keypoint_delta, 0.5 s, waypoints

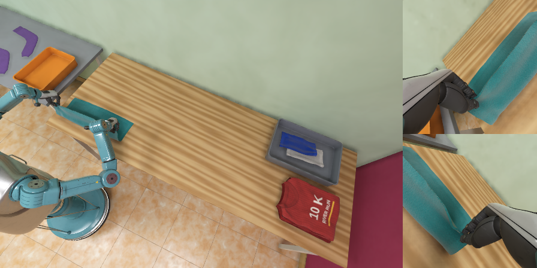R -460 1180 584, -3 99 -11, 25 11 96, 0, tips 16 35 125, 21 50 125, 4 50 125. L -862 1182 763, -7 99 -10, -54 -12 -83, 0, tips 16 -37 125, 22 -51 126, 6 -50 125. Base. Camera 1296, 7 90 44, 100 -8 0

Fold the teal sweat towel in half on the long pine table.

R521530550491492472493497470t503533485i498479490m501491495 L523530548487492474485497474t503468485i497521490m499508495 B500500500
